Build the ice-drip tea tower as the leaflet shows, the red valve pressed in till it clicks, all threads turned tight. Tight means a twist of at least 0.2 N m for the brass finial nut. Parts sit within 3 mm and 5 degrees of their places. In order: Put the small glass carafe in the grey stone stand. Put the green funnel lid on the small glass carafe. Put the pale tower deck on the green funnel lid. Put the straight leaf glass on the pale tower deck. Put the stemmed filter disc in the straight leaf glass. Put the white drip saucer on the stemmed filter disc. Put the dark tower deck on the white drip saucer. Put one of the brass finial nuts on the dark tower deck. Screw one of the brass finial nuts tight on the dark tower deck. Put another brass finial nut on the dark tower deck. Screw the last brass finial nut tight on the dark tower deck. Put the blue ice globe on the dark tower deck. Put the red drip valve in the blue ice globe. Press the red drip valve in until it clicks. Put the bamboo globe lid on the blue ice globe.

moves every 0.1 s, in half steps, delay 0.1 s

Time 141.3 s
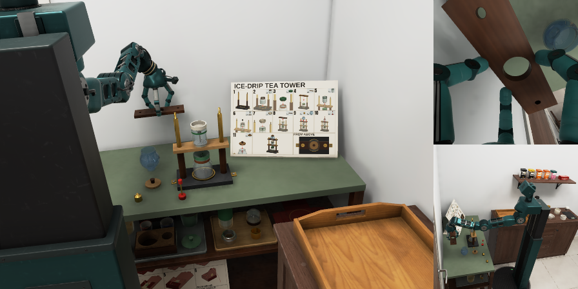C528 R432630586500600500420500440061t500466651i544525653m473516650e416580511

R500458500e500460500
R500458500e500460500
R500460500e500460500
R500460500e500460500
R499462498e500462500
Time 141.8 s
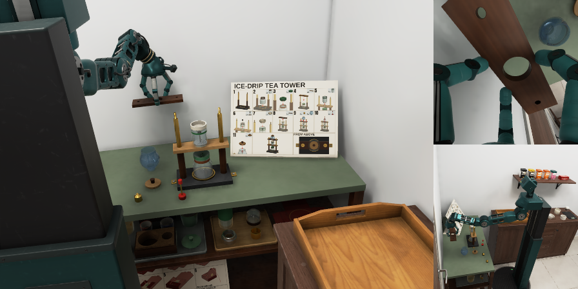C528 R432619586500600500420500440061t500466651i544525653m473516650e416569511

R500458500e500458500
R500460500e500460500
R500462500e500462500
R499464498e500464500
R500462500e500460500
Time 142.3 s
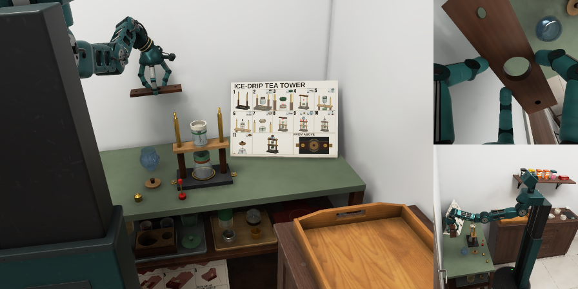C528 R432609586500600500420500440061t500466651i544525653m473516650e416559511

R500460500e500460500
R500458500e500460500
R500460500e500462500
R500464500e500464500
R500464500e500464500
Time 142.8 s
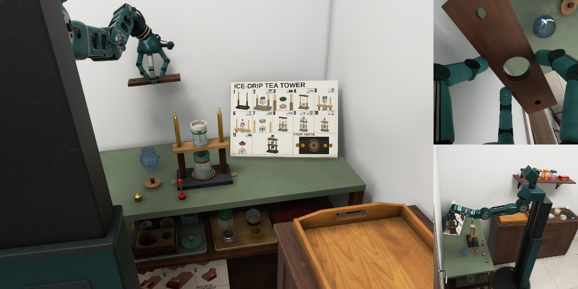C528 R432598587500600500420500440061t500466651i544525653m473516650e416548511

R500464500e500464500
R499464498e500464500
R499460498e500460500
R500458500e500458500
R500462500e500460500
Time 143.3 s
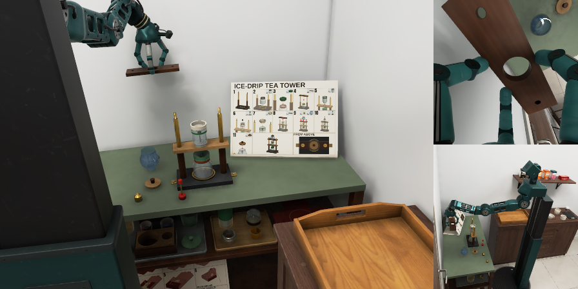C528 R432588586500600500420500440061t500466651i544525653m473516650e416538511

R500470500e500464500
R500476500e499468498
R500482500e500476500
R500488500e501488497
hold
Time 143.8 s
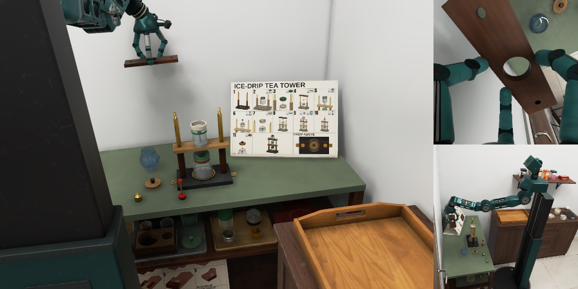C528 R432581587500600500420500440061t500466651i544525653m473516650e416531510

hold
R503498497
R515504482
R530510464
R546516444
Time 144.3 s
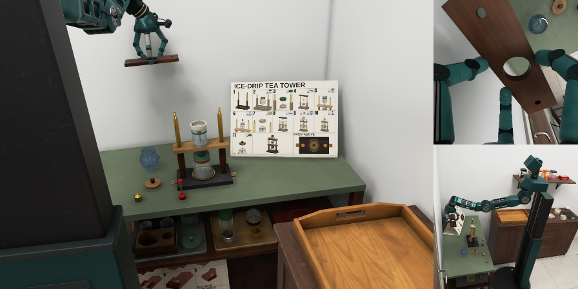C528 R434582584500600500420500440061t500466651i544525653m473516650e417538508

R558520431
R562524428
R562524428
R562524428
R562524428
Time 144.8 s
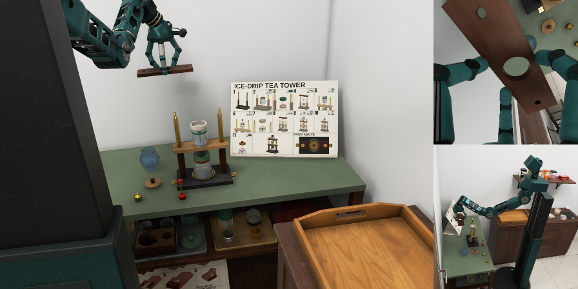C528 R450588565500600500420500440061t500466651i544525653m473516650e426559494

R562524428
R563524425
R562526428500500500500
R558530431
R551542440
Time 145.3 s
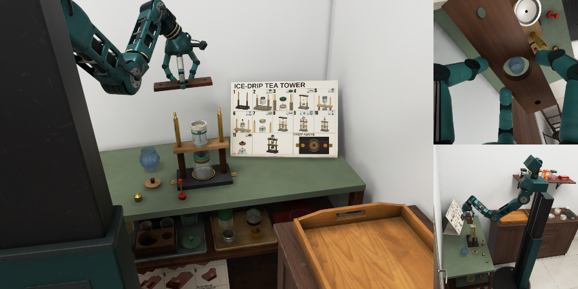C528 R466595546500600501420500440061t500466651i544525653m473516650e433571479

R542550451
R526550470
R511540488
R501524497
hold
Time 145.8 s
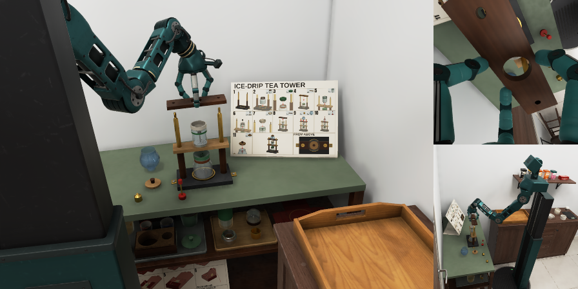C528 R474607536500600500420500440061t500466651i544525653m473516650e434576471

hold
hold
hold
R500508500497502499500
R501520502
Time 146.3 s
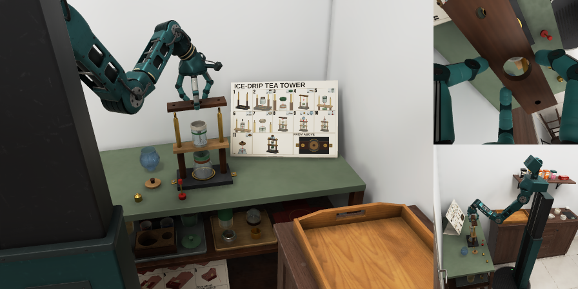C528 R474609536501600499419500441061t500466651i544525653m473516650e433576471

R499520503498502501500
R498516501
R500512500
R499512498
hold
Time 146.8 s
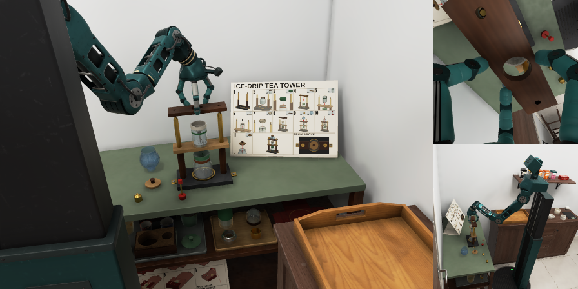C528 R474613537500600499419499442061t500466651i544525653m473516650e433577471

hold
hold
R500510500
R500520500
R500520500
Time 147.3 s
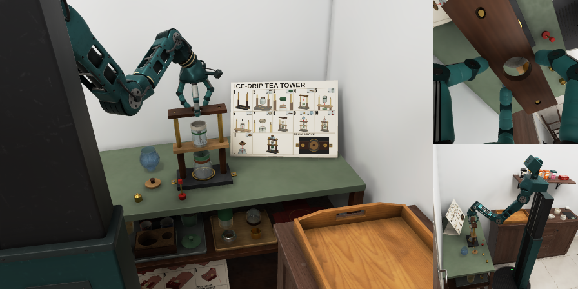C528 R474615537500600499419499441061t500466651i544525653m473516650e432577470

R500512500
hold
hold
R500502500t500506498
Rt500502499i481489496m505497498
Rt500494501i490494498m495503501
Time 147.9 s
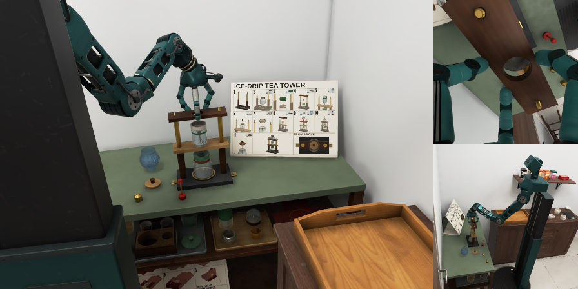C528 R474617537500600499419500441062t500466650i544525653m473516650e432577470

Rt500489502i496497500m488507502
Rt500488502m487507502
Rt500490501m489507502
Rt500496501i495497500m495503501
Rt500499500m499500500
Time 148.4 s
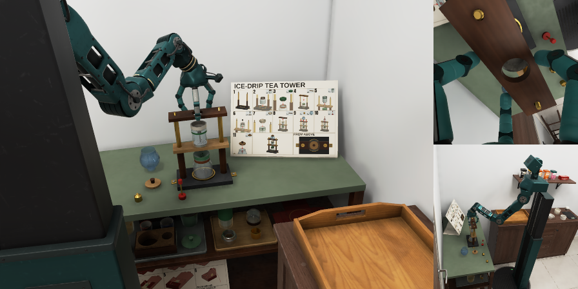C528 R474617536500600499419499442081t500452653i543525653m458524653e432577470

R499496503t500502500i494497500
R499482503
R501470502i494496499
R501476502
R500490500i498499499
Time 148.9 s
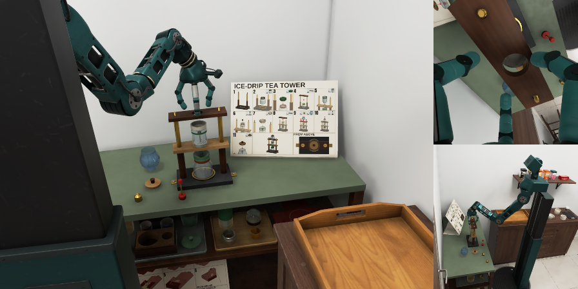C528 R474613537500600499419500442075t500453653i538522652m459523652e433577471

Ri502501500
hold
R495498498t500503500i498499501m502499500
R476488491t500508500i492495500m507496500
R454478484t500512500i490494500m510494500
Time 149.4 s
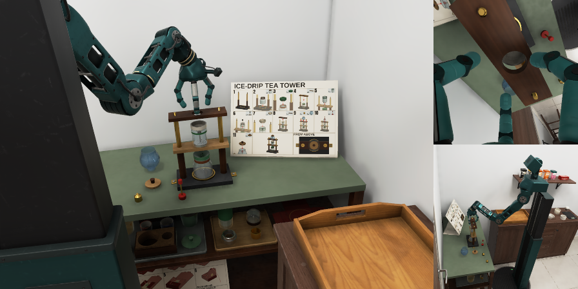C528 R471611535500600499419500441067t500458653i534520652m463522652e432577470

R428478474502500499500t500512500i490494500m510494500
R407488465506502498500t500506500i496498500m509495500
R399500459517504494500t500505500i496498500m504498500
R398512455529506492500t500501500i499499500m501500500
R401528452534508494500t500506498i493496498m505497498
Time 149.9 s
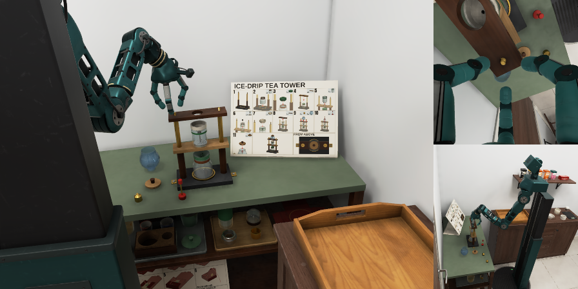C528 R448609527505599512418511444047t500469653i527516652m472516652e418586454

R409542451533510497500t500501500i499500500m502499500
R418554454520510504500t500505499i495497499m506497499
R424564459507510508500t500499501i502501501m500500501
R427572460499510509500
R429574459493510511500m498501501
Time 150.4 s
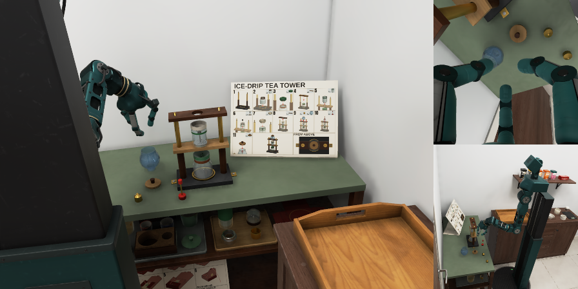C528 R426624515505596527412517455041t500471652i525514652m475514652e413590429

R429572461481510511500
R429572461469508509500t500499500
R430574463466508506500
R432576464470508504500
R434578464482504502500
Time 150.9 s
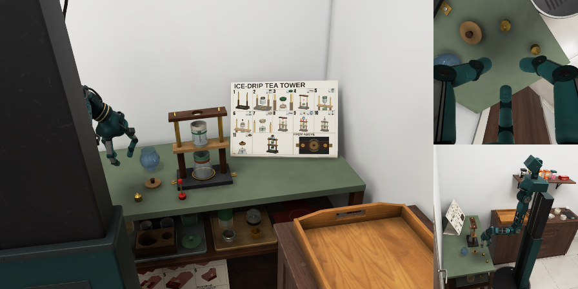C528 R406645504501600503408502461044t500470653i526515652m474515653e411590433

R439582464
R449584469498500501500
R462584475
R476570487
R489552493
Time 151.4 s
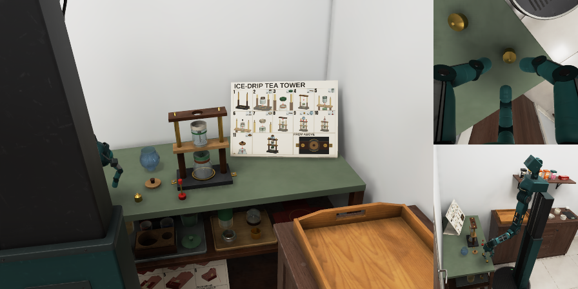C528 R394667497501600500408501461044t500470653i526515652m474515653e409590435

R496526499
R500508500
hold
hold
R500524500t500503500i498499500m502499500
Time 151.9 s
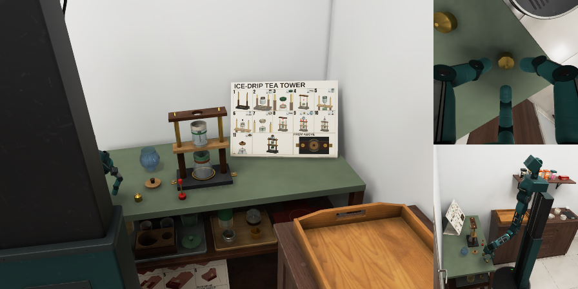C528 R394670496501600500408501461044t500470653i526515652m474515653e408590436

R500546500t500504499i495497499m505497499
R500546500t500502500i498499500m502499500
R500534500501500502500t500504499i495497498m506497498
R499518498t500500501i501501500m499500500
R500504500
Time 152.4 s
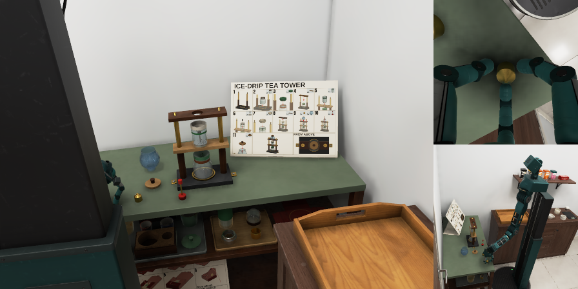C528 R394680496500600500408500461034t500474652i521512651m479512651e406589440

hold
R500500500i501501501
Rt500504500i499499501m502499501
Rt500506499i497498500m503498500
Rt500506499i496497500m504498500
Rt500506500i495497500m505497500
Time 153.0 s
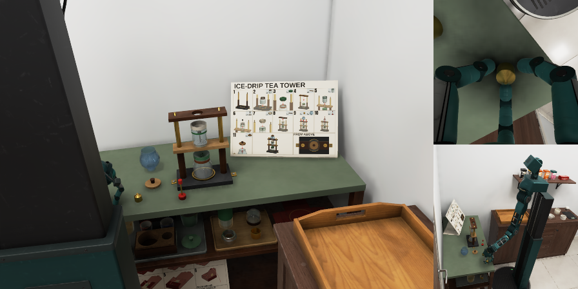C528 R394680496500600500408500461032t500477653i522513652m479512653e406589440

hold
Rt500504500i496497500m504498500
Rt500499500i495497500m505497500
Ri495497500m501500500
Rt500507497i493496496m507496496
